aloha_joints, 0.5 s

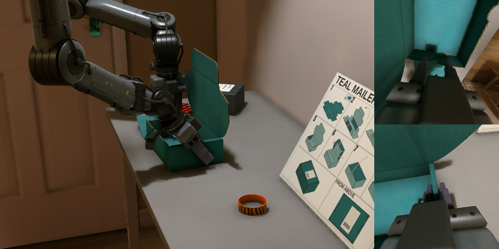R joints -3 11 -45 74 28 -36 21, 418 -125 28, 59 -5 -81, 4 -100 9, 19. L joints 18 16 -43 74 -64 -63 13, 384 104 76, 0 0 -100, -100 -3 0, 45. Torso joints 729. Base. Camera -63 -1580 706, 27 90 -36, 95 -30 -4
[0.322, 0.274, -0.756, 1.290, -1.112, -1.100, 0.223, 0.48, -0.056, 0.199, -0.779, 1.293, 0.481, -0.635, 0.368, 0.21, 0.729, 0.000, 0.000, 0.000]

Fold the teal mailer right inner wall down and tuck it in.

[0.315, 0.282, -0.774, 1.285, -1.080, -1.091, 0.210, 0.49, -0.058, 0.186, -0.789, 1.239, 0.488, -0.587, 0.381, 0.21, 0.727, 0.000, 0.000, 0.000]
